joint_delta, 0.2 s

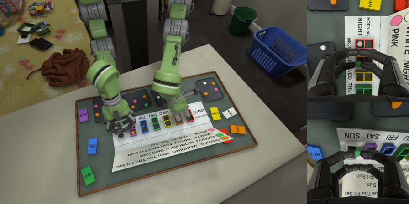R joints -3 -3 44 83 132 133 38, 566 -171 52, 32 3 -95, -11 99 0, 10, tips 18 -14 131, 18 13 131, -18 6 130, -18 -6 130. L joints -23 12 57 38 94 154 -50, 545 83 53, -1 34 -94, 100 0 -1, 0, tips 18 8 131, 18 -4 131, -18 -13 131, -18 14 130. Torso joints 634. Base. Camera 810 -107 666, -48 12 -87, 23 97 0

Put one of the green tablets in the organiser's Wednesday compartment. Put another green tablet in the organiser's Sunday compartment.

R515554459466540449520490t500504498i500494497m500496498r500504498 L478621367488539461579500t500499498i500504498m500503499r500497499 B500500500
